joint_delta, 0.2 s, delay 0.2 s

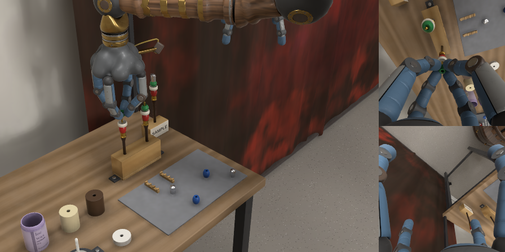R joints 16 18 -21 91 7 -107 -83, 659 -230 278, 0 0 -100, 0 100 0, 195, tips 0 -110 179, 109 0 179, 0 109 179, -109 0 179. L joints -48 36 82 80 -36 -86 2, 664 249 195, 0 0 -100, -86 -51 0, 13, tips 0 17 178, 16 0 179, 0 -15 178, -16 1 179. Torso joints 743. Camera -237 864 852, 61 -57 -55, -68 -73 0

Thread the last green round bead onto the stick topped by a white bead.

L504493500481506519507487t500497498i494501497m500505497r508500496
